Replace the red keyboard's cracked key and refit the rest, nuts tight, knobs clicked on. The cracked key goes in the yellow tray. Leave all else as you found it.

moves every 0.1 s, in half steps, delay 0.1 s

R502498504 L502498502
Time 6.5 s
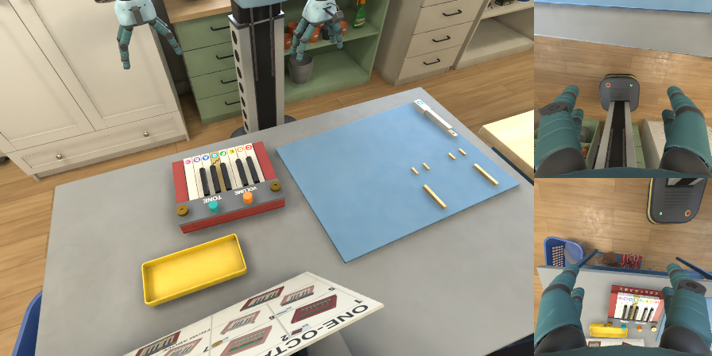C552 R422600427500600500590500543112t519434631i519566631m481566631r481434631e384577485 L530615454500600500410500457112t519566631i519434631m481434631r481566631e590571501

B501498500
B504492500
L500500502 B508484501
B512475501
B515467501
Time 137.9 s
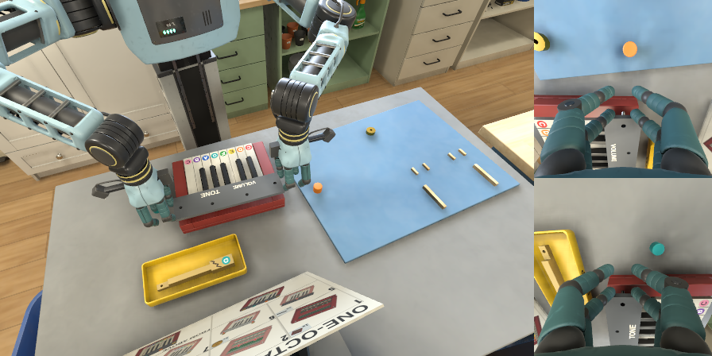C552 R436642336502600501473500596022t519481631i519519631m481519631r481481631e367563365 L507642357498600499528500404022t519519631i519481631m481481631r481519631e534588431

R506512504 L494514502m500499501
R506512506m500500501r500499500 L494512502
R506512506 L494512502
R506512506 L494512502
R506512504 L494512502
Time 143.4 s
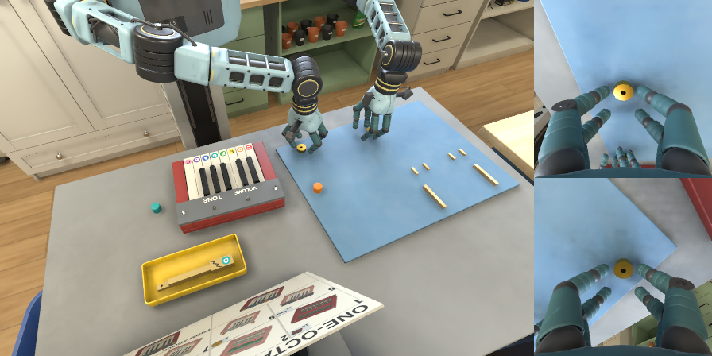C552 R519654398505599510413500549031t519477631i519524631m481524631r481476631e442580390 L563653408484599496528500404031t519523631i519476631m481476631r481524631e559586485

Rt500504498i500491497m500491497r500509497 Lt500495498i500508498m500507498r500492497
Rt500510495i500482492m500484492r500516492 Lt500490495i500517493m500514494r500485493
Rt500515494i500476489m500478490r500522490 Lt500484493i500525489m500521490r500478489
R496494502i500478490m500484492 L498496500
R496490502t500515495i500477490m500489495 L498490500t500484494i500526488m500512494r500488494
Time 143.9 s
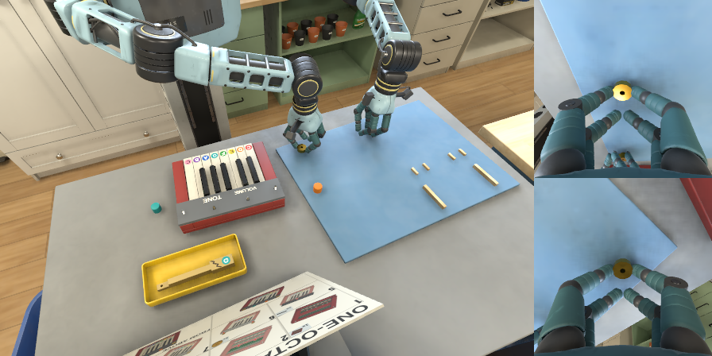C552 R519654398505599510413500549019t519482630i519517630m481506626r481494626e442580390 L563653408484599496528500404019t519516630i519482631m481493627r481506627e559586485

R496474502r500511495 L496476500
R496452500500498500500 L496456502
R482436493500484500500 L488440493500492500500
R459430478500460500500 L475432481500480500500
R426438459500426500500 L450436458500458500500
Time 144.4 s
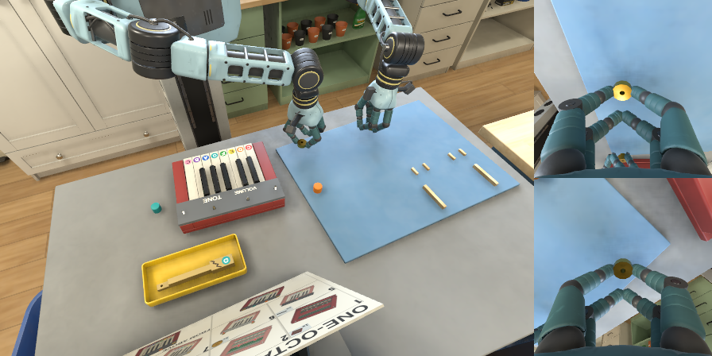C552 R519647398505599510412500547018t519483630i519517630m481506627r481494627e441576388 L563648408484599495528500404018t519516630i519482631m481494627r481505626e559585486

R395448437502392500500 L423446433500436500500
R371460420502368500500 L402458414500418500500e497502434
R360470408502354502500 L390468403500408500500
R354482402500350502500 L388478399500402500500
R354488396500348502500 L388486399500400502500
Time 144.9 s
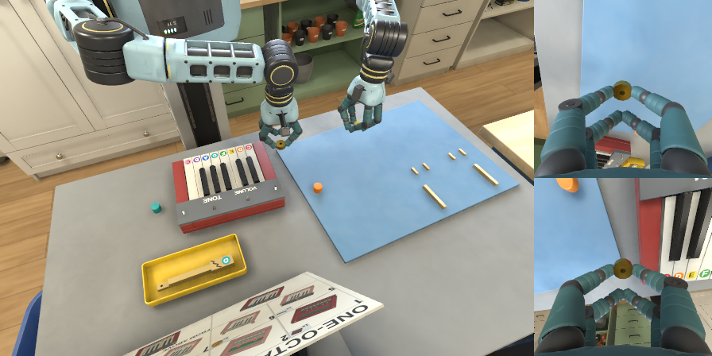C552 R499637385498599511403501475018t519483630i519517630m481506627r481494627e424569373 L548637393488599489567500426018t519516630i519482631m481494627r481505626e559584476

R357492392500348502500e390490455 L388490399498400502500
R359494388500348504500e389490465 L388492401498400500500
R363494384500350504500e387486475 L388492403498400500500
R367494384500350504500 L388492405498400500500
R373494384500350502500 L390492407498402500500
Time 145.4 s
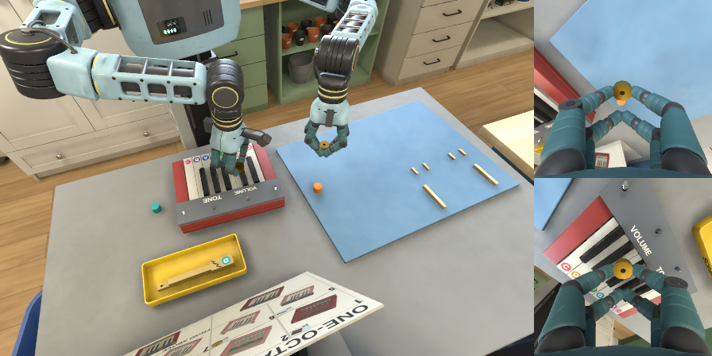C552 R470635362490599503477500403018t519483630i519517630m481506627r481494627e400567363 L526635372498599484599500489018t519516630i519482631m481494627r481505626e552587453

R379494387500352502500 L392492409498404500500
R392494397498364502500 L401494422498412500500
R412496414498384502500 L417494434498426500500
R438496441498418502500 L442496457498446500500
R465498468498454502500 L469496479
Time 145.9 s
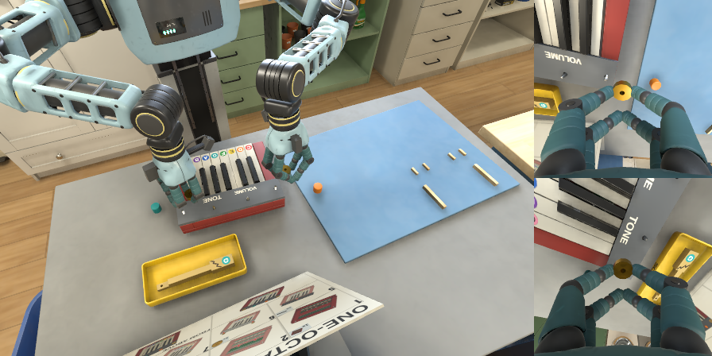C552 R446634339493599492570500429018t519483630i519517630m481506627r481494627e377566362 L505634353508599487585500552018t519516630i519482631m481494627r481505626e533587430

Lt500486494
R498498500500494502500 L500498502498496500500
hold
R500498502500500502500
hold
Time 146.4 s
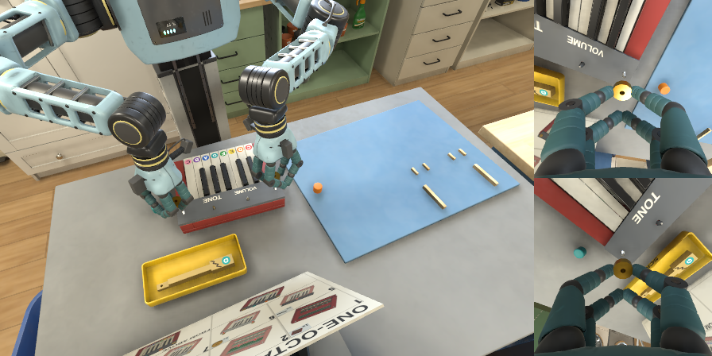C552 R442634334494599491583500445018t519483630i519517630m481506627r481494627e373567363 L501634350510599487577500563018t519516630i519482631m481494627r481505626e528587426

hold
hold
R502498504 L504500504
R504498504 L506500504
R504498504
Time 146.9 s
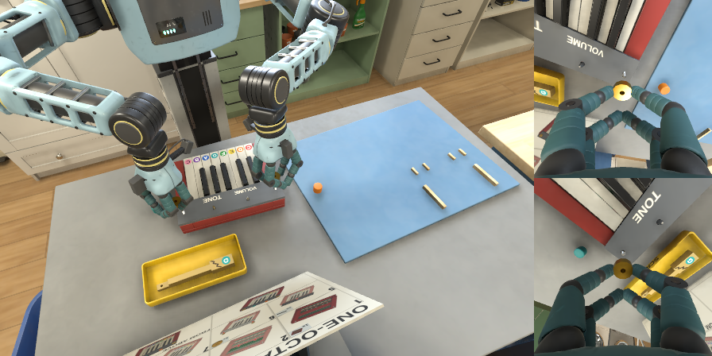C552 R442634334493599491583501444018t519483630i519517630m481506627r481494627e374567363 L501634350511599487577500563018t519516630i519482631m481494627r481505626e528587426

hold
hold
Lt499486495i500527487
hold
hold
hold
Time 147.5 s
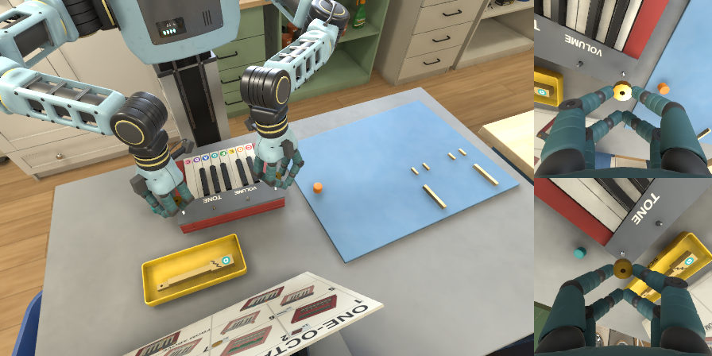C552 R442634334493599491583501444018t519483630i519517630m481506627r481494627e374567363 L502634350510599487577500563018t518516630i519482631m481494627r481505626e529587427

hold
hold
R502514506 L496514508
R502530510 L493530512
R502538510 L493538512
R502532506 L498534508
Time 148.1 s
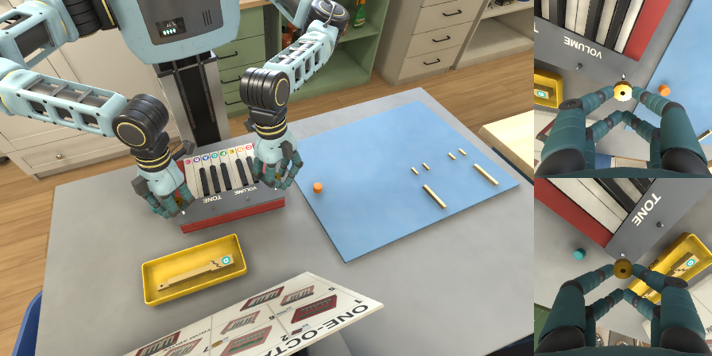C552 R443636335493599491583501444018t519483630i519517630m481506627r481494627e374567363 L501636351510599487577500563018t518517631i519483631m481494627r481505626e529588427

R502526504 L500526506
R500518504 L500518504
R500510502 L500512504
R500504502
hold
